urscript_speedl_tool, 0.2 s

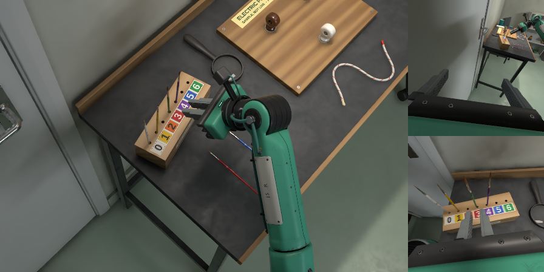R 31 943 482, -65 66 38, 51 0 86, 16. L -606 829 -36, 42 35 84, 89 3 -46, 110. Camera 1083, 6 91 40, 100 -6 0

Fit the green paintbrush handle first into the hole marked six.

speedl(in_tool([0.016, -0.006, 0.086, 0.00, 0.00, 0.00]), a=5) # right
rq_move(219) # right
speedl(in_tool([0.000, 0.001, -0.002, 0.00, 0.00, 0.00]), a=5) # left
rq_move(0) # left
